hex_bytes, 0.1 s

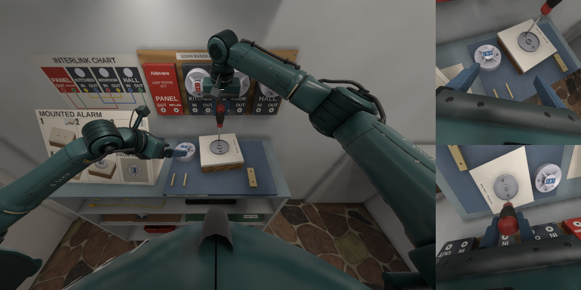R 9 288 461, -2 99 17, -100 -2 -2, 32. L -159 358 351, 42 71 57, 81 -2 -58, 105. Base. Head -1 45. Camera 1352, 0 71 71, 100 0 0

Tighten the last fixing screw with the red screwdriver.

7FF80580080180255FFFF8008008008008008000BE800800800800800
